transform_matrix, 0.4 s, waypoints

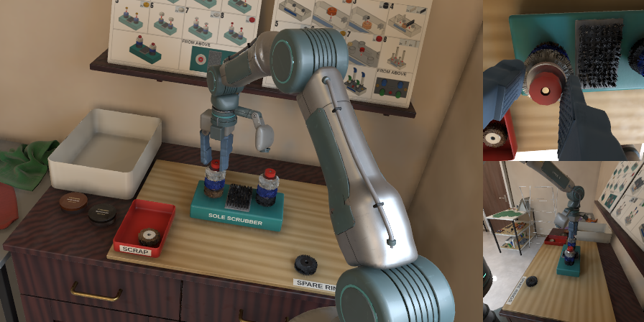R 633 263 171, -2 -5 -100, -42 -91 5, 37. Camera -409 270 855, 84 -5 -54, 1 -99 11
matrix: 0.909 -0.416 -0.016 0.633 -0.416 -0.908 -0.051 0.263 0.007 0.053 -0.999 0.171; gripper: 0.037

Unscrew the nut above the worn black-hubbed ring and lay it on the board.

matrix: 0.173 -0.984 -0.050 0.623 -0.985 -0.172 -0.016 0.275 0.007 0.052 -0.999 0.172
